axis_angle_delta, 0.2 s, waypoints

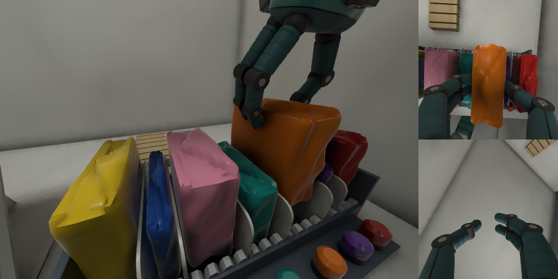R 541 -133 644, 73 46 -50, -66 65 -37, 23, tips 0 -21 145, 12 19 146, -12 20 147. L 377 -111 162, 24 9 -97, 28 -96 -2, 49, tips 0 33 145, 12 -33 146, -12 -33 146. Base. Head -5 24. Camera 198 -8 204, 91 -8 -41, -9 -100 0

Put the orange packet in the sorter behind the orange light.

right position: 0.0 0.0 0.1; rotation: -0.51 0.32 0.79 0.4; gripper: 2.3; thumb: 0.0 0.0 0.0; index: 0.0 0.0 0.0; middle: 0.0 0.0 0.0
left position: 0.6 0.1 -2.6; rotation: -0.01 -0.13 -0.99 0.5; gripper: 3.4; thumb: 0.0 -2.4 -0.7; index: 0.0 2.0 -0.5; middle: 0.0 2.0 -0.5
base: 0.0 0.0 0.0
head: -0.3 0.0
